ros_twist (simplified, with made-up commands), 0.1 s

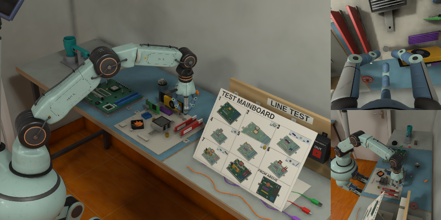R 586 -213 57, 0 0 -100, 64 77 0, 30, tips 0 -23 147, 20 11 146, -20 12 147. Base. Camera -658 -1385 1148, 58 61 -54, 72 -69 0

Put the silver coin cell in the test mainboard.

twist: {linear: {x: 0.001, y: 0.003, z: -0.006}, angular: {x: 0.00, y: 0.00, z: 0.00}}
gripper: {position: 0.030}
thumb: {thumb_x: 0.000, thumb_y: 0.000, thumb_z: 0.000}
index: {index_x: 0.000, index_y: 0.000, index_z: 0.000}
middle: {middle_x: 0.000, middle_y: 0.000, middle_z: 0.000}
cmd_vel: {linear: {x: 0.000, y: 0.000}, angular: {z: 0.00}}
